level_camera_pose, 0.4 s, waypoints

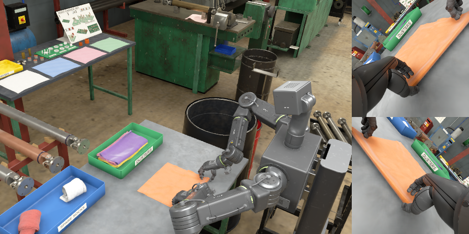R 221 1168 1313, -7 100 1, -96 -7 27, 29, tips 13 19 104, 17 60 105, 3 60 105, -10 60 102, -23 62 92. L 103 1169 1122, -5 100 5, 70 7 -71, 29, tips 13 -18 104, 18 -60 105, 3 -60 105, -11 -61 102, -23 -62 92. Base. Camera 2010, 3 53 85, 100 -6 0
R555792578493600501404493527029t500500500i500500500m500500500r500500500l500500500 L526792531495600505570507429029t500500500i500500500m500500500r500500500l500500500 B500500500

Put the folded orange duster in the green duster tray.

R555794578493600501404493527029i500501500 L526795531495600505570507429030t501499500l500501500
